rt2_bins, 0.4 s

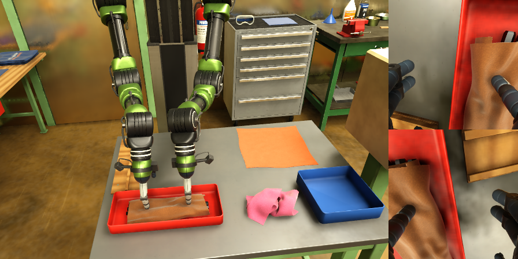R 673 -31 896, -21 0 -98, -98 -3 21, 100, tips 0 -59 146, 12 58 147, -12 57 147. L 655 96 896, -21 -2 -98, 97 10 -21, 100, tips 0 60 146, 12 -58 147, -12 -58 147. Base. Camera 1353 162 1560, -84 -4 -54, -3 100 -4

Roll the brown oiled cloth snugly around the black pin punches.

0 122 127 128 128 128 128 53 128 128 127 128 128 128 128 128 128 121 127 128 128 128 128 54 128 128 128 128 128 128 128 128 128 128 128 128
